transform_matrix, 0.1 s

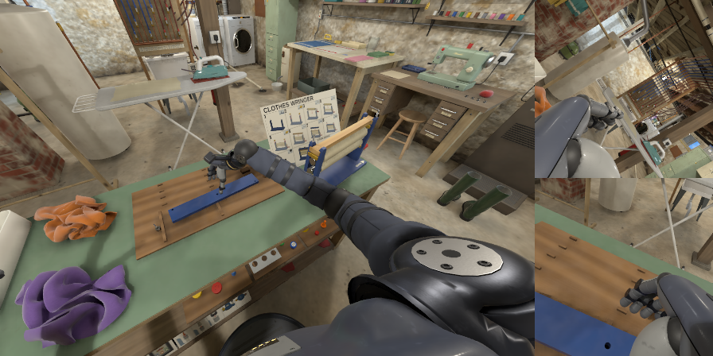R 618 -58 86, -7 37 -93, 98 18 0, 71, tips 15 4 125, 21 89 126, 4 89 126, -12 90 122, -27 91 109. L 414 340 290, 67 -72 17, -73 -68 -3, 96, tips 15 12 123, 21 -106 124, 4 -106 125, -13 -107 122, -28 -104 102. Base. Head -26 46. Camera 123 -35 583, 63 -30 -72, -43 -90 0
right matrix: -0.162 0.984 -0.067 0.618 0.911 0.176 0.372 -0.058 0.378 -0.001 -0.926 0.086; gripper: 0.071; thumb: 0.015 0.004 0.125; index: 0.021 0.089 0.126; middle: 0.004 0.089 0.126; ring: -0.012 0.090 0.122; little: -0.027 0.091 0.109
left matrix: -0.141 -0.729 0.669 0.414 0.105 -0.683 -0.722 0.340 0.984 -0.032 0.173 0.290; gripper: 0.096; thumb: 0.015 0.012 0.123; index: 0.021 -0.106 0.124; middle: 0.004 -0.106 0.125; ring: -0.013 -0.107 0.122; little: -0.028 -0.104 0.102
base: 0.000 0.000 0.000
head: -0.450 0.798

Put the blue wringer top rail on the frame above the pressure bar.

right matrix: -0.165 0.984 -0.059 0.617 0.927 0.176 0.332 -0.058 0.337 0.000 -0.941 0.077; little: -0.027 0.092 0.109
left matrix: -0.141 -0.729 0.669 0.414 0.105 -0.683 -0.722 0.340 0.984 -0.032 0.173 0.291
